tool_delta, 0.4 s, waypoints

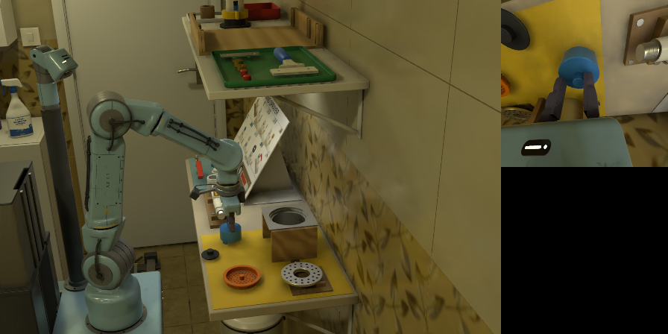R -78 784 1465, 1 100 0, -17 0 99, 28. Camera 839, -1 39 92, 100 3 0

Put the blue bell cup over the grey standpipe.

R500500500500500500472
